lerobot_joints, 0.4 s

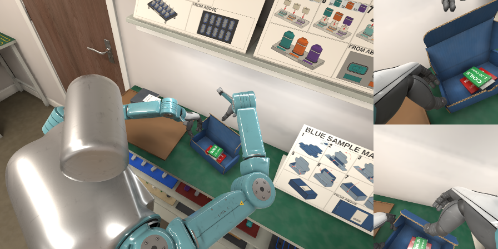R joints 90 12 -65 71 62 -76 61, 620 10 1055, -14 37 -92, 99 3 -14, 48, tips 15 16 124, 21 78 125, 4 79 126. L joints 49 32 -47 108 30 -79 67, 543 120 901, 1 -32 -95, -99 -15 4, 36, tips 15 -21 124, 21 -71 126, 4 -72 125. Torso joints 292. Base. Camera 37 -357 1741, 45 48 -75, 76 -65 3
{"right_j1.pos": 89.6, "right_j2.pos": 12.3, "right_j3.pos": -64.9, "right_j4.pos": 71.1, "right_j5.pos": 61.8, "right_j6.pos": -75.9, "right_j7.pos": 60.7, "right_grip.pos": 50, "right_thumb_x.pos": 15.2, "right_thumb_y.pos": 15.8, "right_thumb_z.pos": 124.3, "right_index_x.pos": 21.3, "right_index_y.pos": 78.5, "right_index_z.pos": 125.2, "right_middle_x.pos": 4.1, "right_middle_y.pos": 78.6, "right_middle_z.pos": 125.7, "left_j1.pos": 49.1, "left_j2.pos": 31.9, "left_j3.pos": -47.0, "left_j4.pos": 108.3, "left_j5.pos": 30.0, "left_j6.pos": -79.4, "left_j7.pos": 66.8, "left_grip.pos": 38, "left_thumb_x.pos": 15.0, "left_thumb_y.pos": -20.5, "left_thumb_z.pos": 124.4, "left_index_x.pos": 21.0, "left_index_y.pos": -71.3, "left_index_z.pos": 125.6, "left_middle_x.pos": 4.4, "left_middle_y.pos": -71.9, "left_middle_z.pos": 125.0, "t1.pos": 292.3, "forward.pos": 0.0, "left.pos": 0.0, "turn_left.pos": 0.0}

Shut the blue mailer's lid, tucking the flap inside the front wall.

{"right_j1.pos": 89.4, "right_j2.pos": 12.1, "right_j3.pos": -65.0, "right_j4.pos": 70.6, "right_j5.pos": 61.5, "right_j6.pos": -75.5, "right_j7.pos": 60.5, "right_grip.pos": 50, "right_thumb_x.pos": 15.3, "right_thumb_y.pos": 15.3, "right_thumb_z.pos": 124.4, "right_index_x.pos": 21.5, "right_index_y.pos": 78.6, "right_index_z.pos": 125.0, "right_middle_x.pos": 4.5, "right_middle_y.pos": 79.3, "right_middle_z.pos": 125.6, "left_j1.pos": 48.7, "left_j2.pos": 31.4, "left_j3.pos": -47.7, "left_j4.pos": 106.7, "left_j5.pos": 30.2, "left_j6.pos": -79.1, "left_j7.pos": 66.4, "left_grip.pos": 46, "left_thumb_x.pos": 13.9, "left_thumb_y.pos": -19.2, "left_thumb_z.pos": 125.2, "left_index_x.pos": 21.1, "left_index_y.pos": -83.3, "left_index_z.pos": 125.6, "left_middle_x.pos": 3.9, "left_middle_y.pos": -71.5, "left_middle_z.pos": 125.2, "t1.pos": 291.7, "forward.pos": 0.0, "left.pos": 0.0, "turn_left.pos": 0.0}
